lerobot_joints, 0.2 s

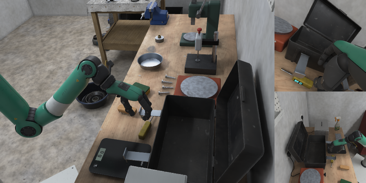R joints 20 7 125 -25 -90 26, 559 -260 135, 10 -15 -98, 56 -81 18, 44, tips 21 26 153, 30 90 155, 6 91 154. Camera 263 -901 832, 33 70 -64, 86 -50 -10
{"j1.pos": 20.3, "j2.pos": 7.2, "j3.pos": 124.5, "j4.pos": -25.0, "j5.pos": -90.1, "j6.pos": 25.7, "grip.pos": 37, "thumb_x.pos": 21.4, "thumb_y.pos": 26.0, "thumb_z.pos": 153.1, "index_x.pos": 29.7, "index_y.pos": 90.3, "index_z.pos": 154.6, "middle_x.pos": 5.9, "middle_y.pos": 90.7, "middle_z.pos": 154.5}

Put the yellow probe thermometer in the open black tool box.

{"j1.pos": 20.3, "j2.pos": 6.1, "j3.pos": 121.6, "j4.pos": -24.6, "j5.pos": -88.6, "j6.pos": 27.4, "grip.pos": 38, "thumb_x.pos": 21.4, "thumb_y.pos": 25.4, "thumb_z.pos": 153.2, "index_x.pos": 29.7, "index_y.pos": 90.4, "index_z.pos": 154.5, "middle_x.pos": 5.9, "middle_y.pos": 91.1, "middle_z.pos": 154.2}
